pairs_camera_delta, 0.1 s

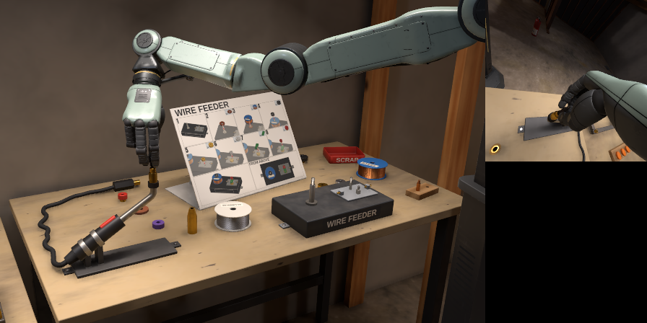R -209 -9 1260, -2 94 35, -5 35 -94, 5, tips 19 42 148, 31 68 150, 7 65 149, -13 52 67. Base. Camera 675, 2 -94 -35

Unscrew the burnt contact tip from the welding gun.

position x=+2 y=+1 z=+0 rotation rx=-0.2 ry=+9.4 rz=+3.5 grip=+15 thumb thumb_x=+0 thumb_y=-8 thumb_z=+0 index index_x=+0 index_y=+8 index_z=+0 middle middle_x=+0 middle_y=+9 middle_z=+0 ring ring_x=+0 ring_y=-3 ring_z=+8 | base forward=+0 left=+0 turn_left=+0.0
